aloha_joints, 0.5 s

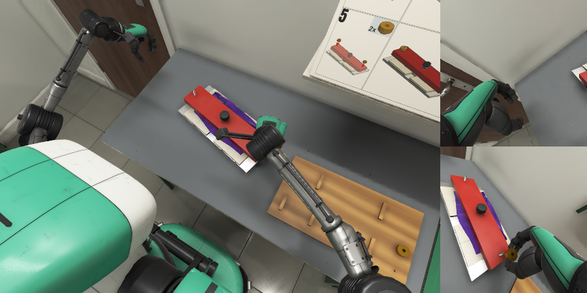R joints 101 56 -81 121 64 -73 51, 527 -116 110, -1 -1 -100, 95 30 -1, 22, tips 16 28 124, 24 66 125, 7 65 125, -10 43 56, -22 42 51. L joints 67 57 -27 89 58 -82 14, 629 394 145, 1 1 -100, -100 0 -1, 38, tips 15 -20 124, 24 -73 125, 6 -73 126, -10 -40 67, -22 -39 59. Torso joints 150. Base. Camera 205 -245 783, 33 31 -89, 52 -85 -10
[1.174, 0.998, -0.472, 1.560, 1.008, -1.434, 0.237, 0.39, 0.015, -0.020, 0.124, 0.024, -0.073, 0.125, 0.006, -0.073, 0.126, -0.010, -0.040, 0.067, -0.022, -0.039, 0.059, 1.761, 0.969, -1.409, 2.117, 1.109, -1.266, 0.892, 0.23, 0.016, 0.028, 0.124, 0.024, 0.066, 0.125, 0.007, 0.065, 0.125, -0.010, 0.043, 0.056, -0.022, 0.042, 0.051, 0.150, 0.000, 0.000, 0.000]

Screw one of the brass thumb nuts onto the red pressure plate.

[1.173, 0.998, -0.472, 1.559, 1.009, -1.433, 0.237, 0.39, 0.015, -0.020, 0.124, 0.024, -0.073, 0.126, 0.007, -0.073, 0.125, -0.010, -0.040, 0.067, -0.021, -0.039, 0.060, 1.773, 0.599, -1.435, 1.827, 1.136, -1.188, 0.737, 0.07, 0.017, 0.039, 0.122, 0.023, 0.060, 0.124, 0.006, 0.061, 0.123, -0.011, 0.043, 0.056, -0.021, 0.041, 0.052, 0.150, 0.000, 0.000, 0.000]
